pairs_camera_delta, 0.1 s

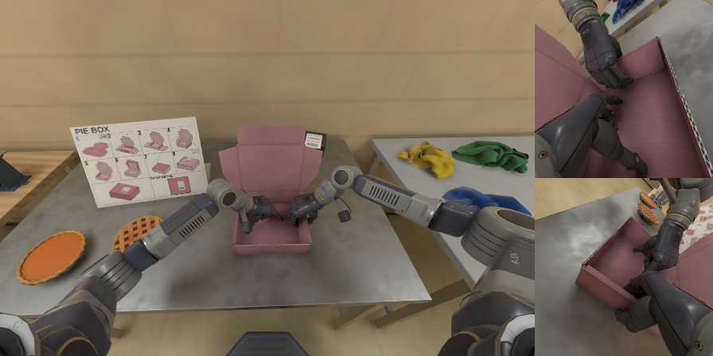R 122 161 679, 7 70 71, -100 6 4, 15, tips 15 35 122, 21 65 124, 4 65 124, -12 65 121, -27 66 109. L -10 162 689, 0 70 71, -91 30 -29, 76, tips 20 18 121, 24 -113 121, 5 -34 76, -9 -33 67, -20 -34 61. Base. Head 0 45. Camera 613, 0 -71 -71

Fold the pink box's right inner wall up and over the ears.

R: position x=+1 y=+0 z=-1 rotation rx=-0.3 ry=-2.2 rz=+2.2 grip=-15 thumb thumb_x=+5 thumb_y=+38 thumb_z=-21 index index_x=+0 index_y=-21 index_z=-8 middle middle_x=+1 middle_y=-11 middle_z=-4 ring ring_x=+1 ring_y=-6 ring_z=-2 little little_x=+0 little_y=-3 little_z=+0 | L: position x=+0 y=+7 z=+3 rotation rx=-0.2 ry=-0.3 rz=-0.5 grip=-15 thumb thumb_x=+8 thumb_y=-4 thumb_z=+1 index index_x=+0 index_y=+2 index_z=+1 middle middle_x=+0 middle_y=+0 middle_z=+0 ring ring_x=+0 ring_y=+0 ring_z=+0 little little_x=+1 little_y=+0 little_z=+0 | base forward=+0 left=+0 turn_left=+0.0
